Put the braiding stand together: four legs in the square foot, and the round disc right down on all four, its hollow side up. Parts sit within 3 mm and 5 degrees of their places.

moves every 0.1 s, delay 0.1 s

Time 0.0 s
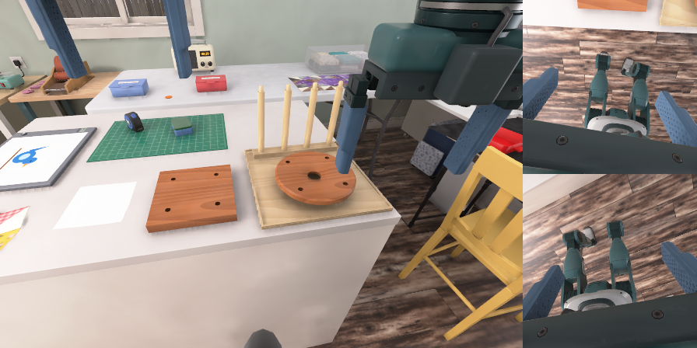C539 R539539302500600500600500499110e607497275 L466520320500600500600500499110e411481270 E500538

hold
R500497500 L500497500
R500490500e500491500 L500490500e500491500
R500482500e500482500 L500482500e500482500
R500478500e500478500 L500477500e500478500
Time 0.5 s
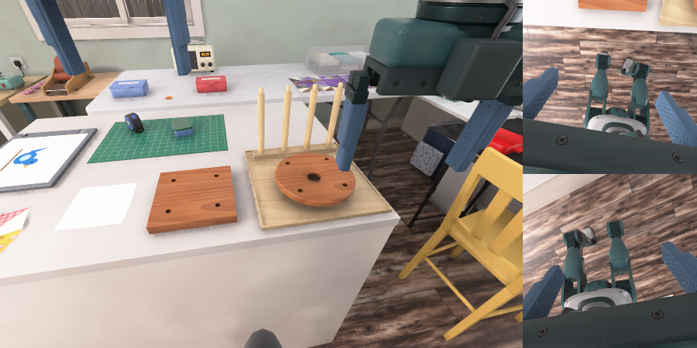C539 R539539302500600500600500499110e607497275 L466519320500600500600500499110e412481270 E500538

R500479500e500479500 L500478500e500479500
R500483500e501481500 L500484500e499480500
R500491500e501488500 L500492500e499488500
hold
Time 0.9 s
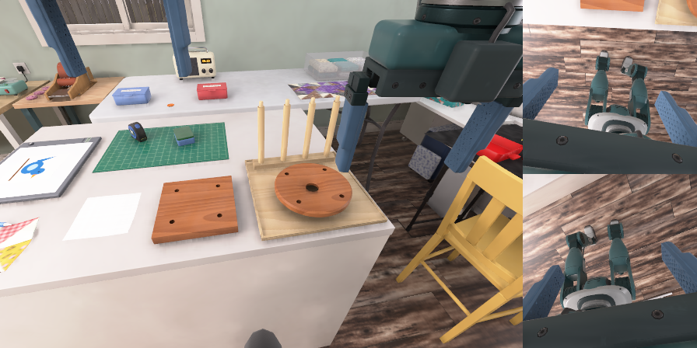C539 R539540302500600500600500499110e607497275 L466520320500600500600500499110e411481270 E500538

hold
hold
hold
hold
B501500505
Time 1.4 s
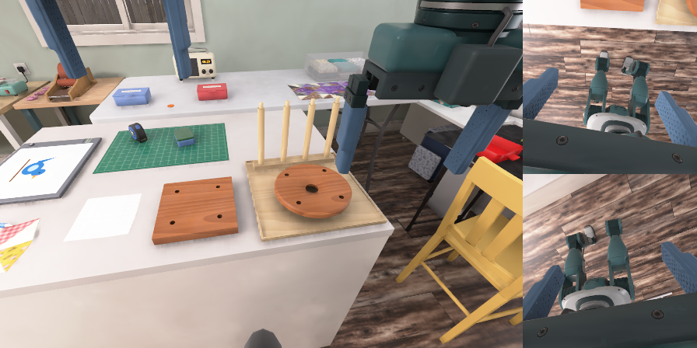C539 R539539302500600500600500499110e607497275 L466520320500600500600500499110e411481270 E500538

B504499516
B508498529
B511497541
B514496552
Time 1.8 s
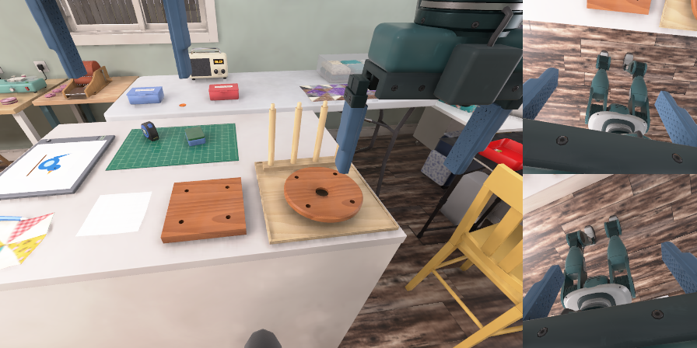C539 R539539302500600500600500499110e608497273 L466520320500600500600500499110e412481271 E500538

B516495562
B517495568
B519496573
B520496574
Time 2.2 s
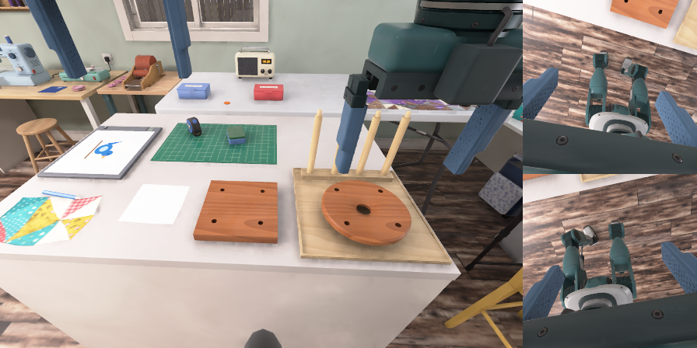C539 R539539302500600500600500499110e607497275 L466520320500600500600500499110e411481270 E500538

B519495574
B518495572
B517496567
B516496559
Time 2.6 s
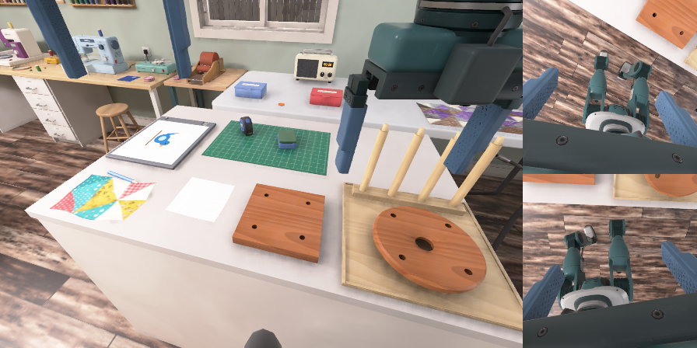C539 R539539302500600499600500499110e608497271 L466520320500600500600500499110e412481271 E500538

B513497549
B510497539
B506498527
B503499513
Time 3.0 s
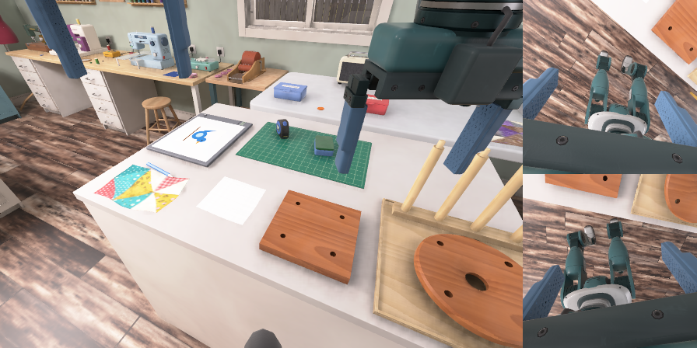C539 R539539302500600499600500499110e608497273 L466520320500600500600500499110e412481270 E500538

hold
hold
hold
hold
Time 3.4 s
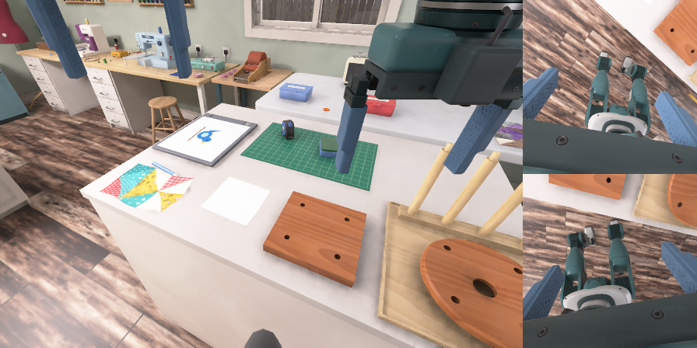C539 R539539302500600500600500499110e607497275 L466520320500600500600500499110e411481270 E500538

hold
E490501
E464502
E432504
E406505
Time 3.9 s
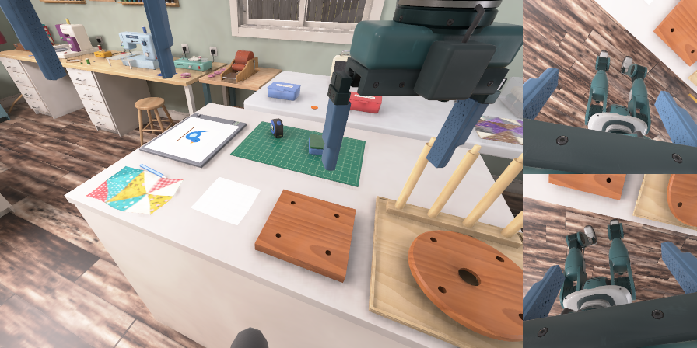C539 R533539305500600500600500507110e603497283 L458519316500600500600500507110e408481262 E496538

E398506
E410505
E441504
hold
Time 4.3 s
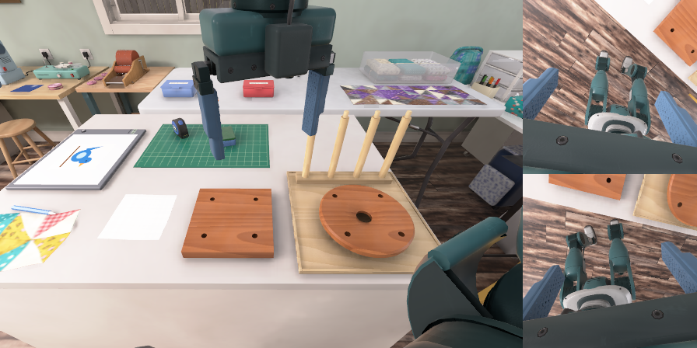C540 R498539312500600500587500549110e571496321 L426519290500600500587500548110e403480220 E471540

hold
hold
hold
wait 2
R503502511500502500460
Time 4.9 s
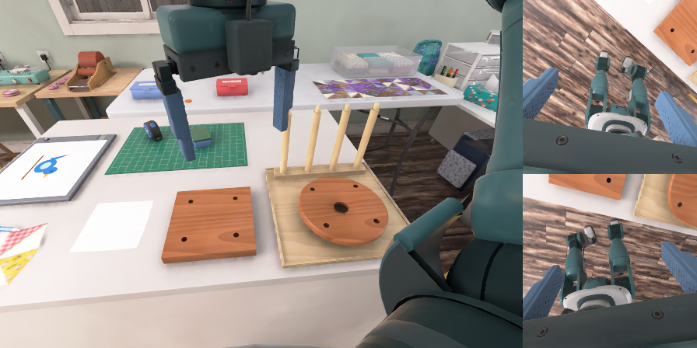C541 R495539311500600500585500552110e568496324 L424519288500600500586500552110e404480217 E469540

R507505524500505500460
R511508538500507500460
R513509547500509500460
R514510551500510500460e512514504
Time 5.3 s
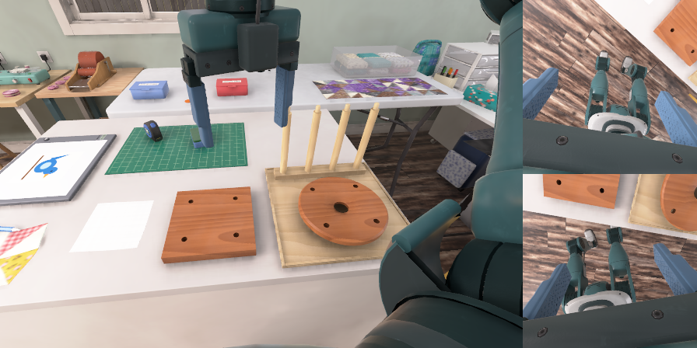C541 R498541324500600499589500545085e572502326 L424519288500600500586500552110e404480217 E469540

R514510552501510500460e510512503
R514510551501510500500e507512504
R514511552501510500500e504511505
R514511552501509500500e500509505
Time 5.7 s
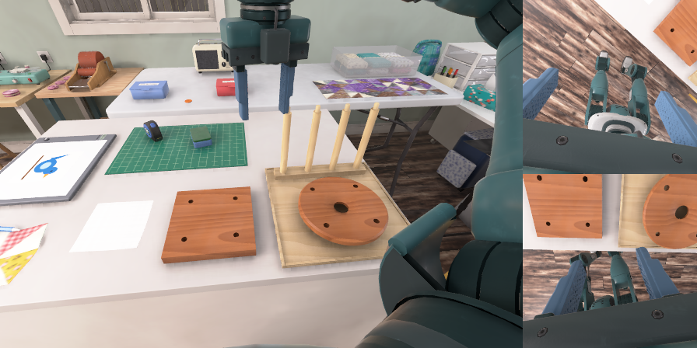C541 R504545343500600499595500532053e575506328 L424519288500600500586500552110e404480217 E469540

R514510553501510500500e497508505
R514510553501510500500e493507506
R514510552501510500500e490506507
R513510550501510500500e487505507
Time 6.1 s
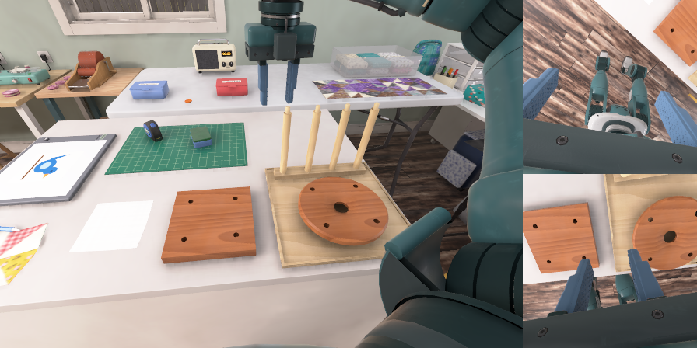C541 R510550366500600499598500518040e574510330 L424519288500600500585500552110e404480216 E469540

R512509546501508500500
R509507535501506500500
R505504523501504500500
R502501511501502500500
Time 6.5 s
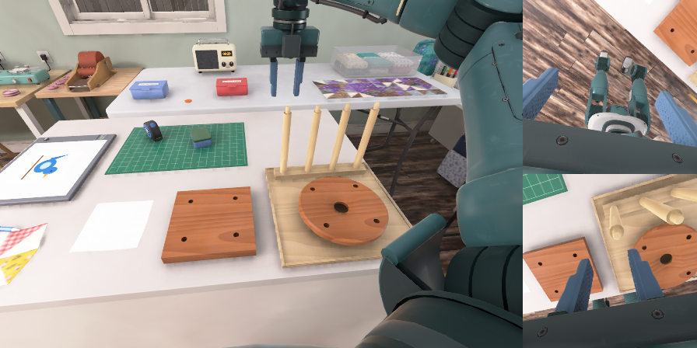C541 R516554385500600499600500506040e568512333 L424519288500600500586500552110e404480216 E469540

R500500503
hold
hold
R502509500
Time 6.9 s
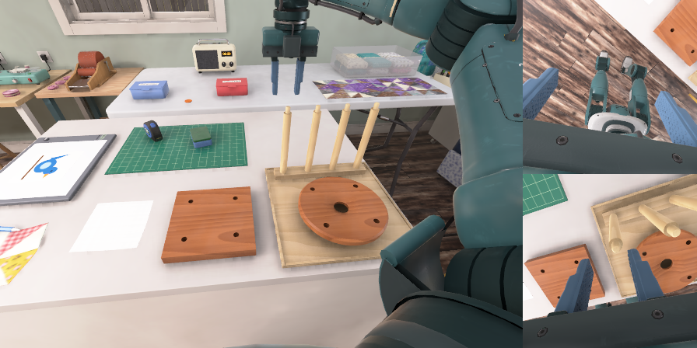C541 R516554388500600500600500504040e567513334 L424519288500600500586500552110e404480217 E469540

R505519499
R506531499
R504538500
R501540500
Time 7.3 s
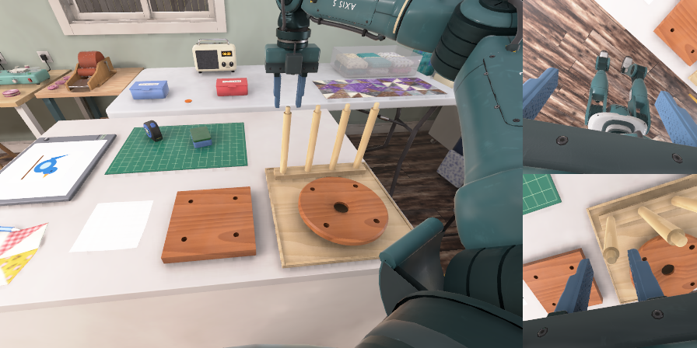C541 R518567387500600500600500504040e571518334 L424519288500600500586500552110e404480217 E469540

R500537500
R500528500e503507501
R500518500
R499508500
